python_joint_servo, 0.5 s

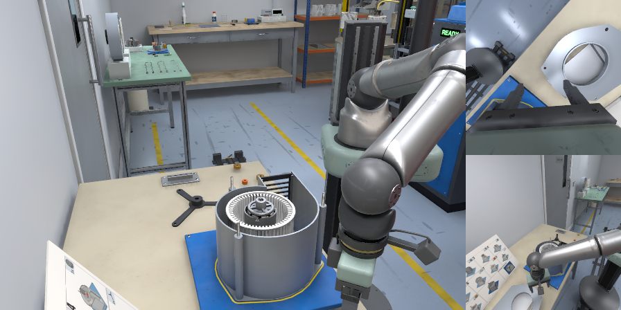R joints -18 65 -55 74 53 68 67, 662 -117 102, -1 0 -100, 95 -30 -1, 81. Torso joints 569. Base. Camera 1137 -239 586, -90 -13 -42, -13 99 -2
arm.servo_j([-0.321, 1.130, -0.965, 1.297, 0.927, 1.187, 1.176])
arm.gripper.move(0.081)
torso.move(0.569)
base.move(0.000, 0.000, 0.000)

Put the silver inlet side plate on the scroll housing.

arm.servo_j([-0.283, 1.251, -0.931, 1.157, 0.974, 1.168, 1.301])
